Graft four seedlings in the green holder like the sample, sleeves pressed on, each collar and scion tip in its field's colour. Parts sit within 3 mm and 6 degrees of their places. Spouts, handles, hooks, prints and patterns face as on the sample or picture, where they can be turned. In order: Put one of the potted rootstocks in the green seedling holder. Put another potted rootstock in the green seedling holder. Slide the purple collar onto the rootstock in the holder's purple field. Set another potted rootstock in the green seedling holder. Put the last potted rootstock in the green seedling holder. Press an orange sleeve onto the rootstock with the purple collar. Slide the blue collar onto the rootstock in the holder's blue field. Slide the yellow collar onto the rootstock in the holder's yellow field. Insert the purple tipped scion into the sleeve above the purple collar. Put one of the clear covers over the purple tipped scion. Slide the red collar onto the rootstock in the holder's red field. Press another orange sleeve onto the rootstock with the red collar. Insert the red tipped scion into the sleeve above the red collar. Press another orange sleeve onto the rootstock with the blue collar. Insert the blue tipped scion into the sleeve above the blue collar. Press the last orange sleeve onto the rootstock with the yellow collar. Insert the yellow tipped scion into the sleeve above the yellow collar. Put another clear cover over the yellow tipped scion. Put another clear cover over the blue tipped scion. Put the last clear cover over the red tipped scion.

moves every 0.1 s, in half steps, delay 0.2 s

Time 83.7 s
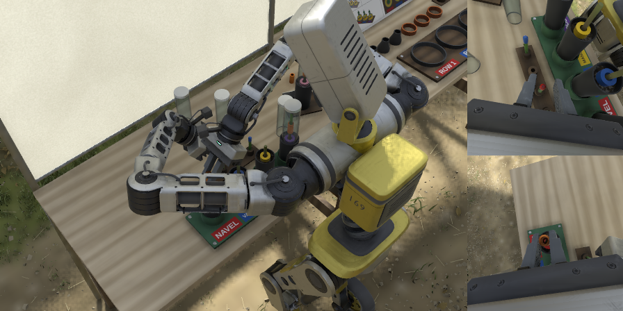C551 R476768446455580461434500575015e546704521 L486791487567573514520500402031e448730411

R498498498485500516500
R496498497487500516500e510482500
R498500498490500511500
R500504498495500505500
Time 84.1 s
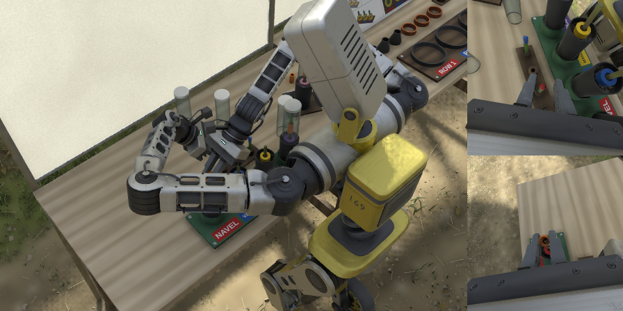C551 R476767445446570453434500575015e549702523 L486791487567573514520500402031e448730411

hold
R500502500
hold
hold
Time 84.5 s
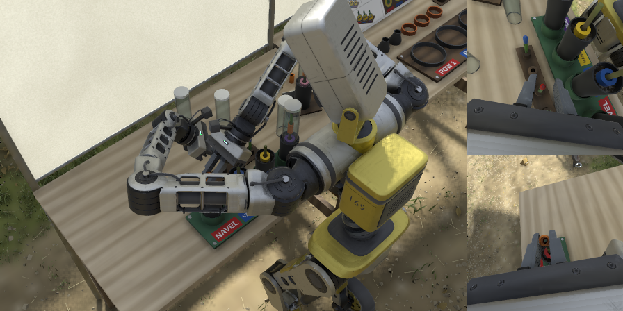C551 R476768445443566451434500575015e549701523 L486791487567573514520500402031e448730411

R502500502505500495500
R502498502512500488500
R502498502515500484500
R504500503513500484500
R504502503513500484500
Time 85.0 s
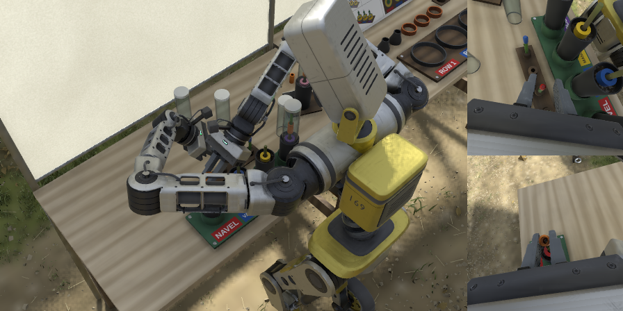C551 R476768446447572455434499575015e548701521 L486791487567573514520500402031e448730411

R504500501513500484500
R504500501510500489500
R502500500505500495500
hold
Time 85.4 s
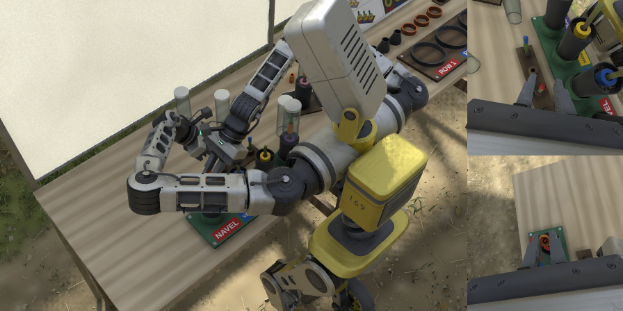C551 R477768446456581461434500575015e546702519 L486791487567573514520500402031e448730411

R500500500500500498500
hold
hold
R498506500 L500514500
